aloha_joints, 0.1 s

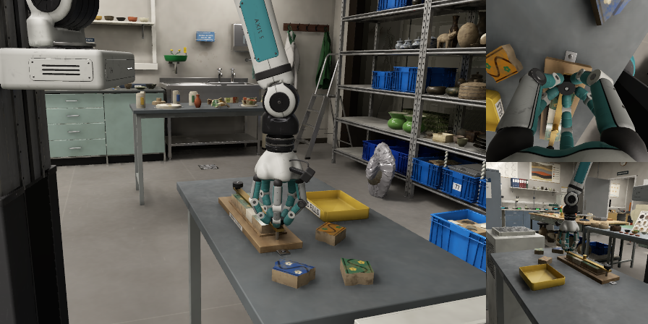R joints 13 55 107 -1 18 -166, 522 -109 67, 0 0 -100, -89 45 0, 27, tips 0 -22 147, 21 -6 147, 13 18 146, -13 16 146, -21 -7 146. Torso joints 852. Base. Camera 406 -988 397, 4 97 -23, 100 -4 2
[0.230, 0.951, 1.874, -0.010, 0.311, -2.898, 0.17, 0.000, -0.022, 0.147, 0.021, -0.006, 0.147, 0.013, 0.018, 0.146, -0.013, 0.016, 0.146, -0.021, -0.007, 0.146, 0.852, 0.000, 0.000, 0.000]

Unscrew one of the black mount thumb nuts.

[0.233, 0.952, 1.874, 0.004, 0.313, -2.904, 0.24, 0.000, -0.029, 0.146, 0.027, -0.009, 0.146, 0.016, 0.023, 0.146, -0.016, 0.021, 0.146, -0.027, -0.009, 0.146, 0.852, 0.000, 0.000, 0.000]
